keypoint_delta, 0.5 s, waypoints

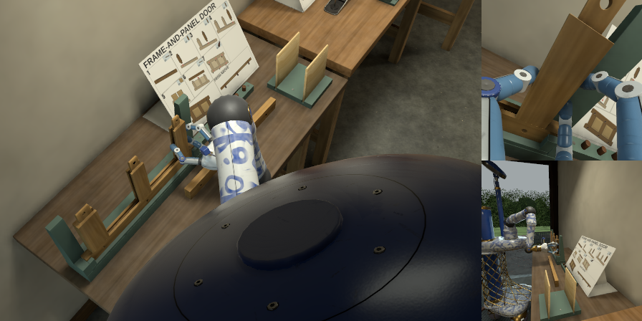R -161 1087 831, -84 0 54, 54 0 84, 46, tips 0 -38 147, 21 18 144, -20 18 144. Base. Camera 1242, 0 82 57, 100 0 0

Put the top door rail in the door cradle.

R501501500488501483510500517t500490499i515505501m484506501 B500500500
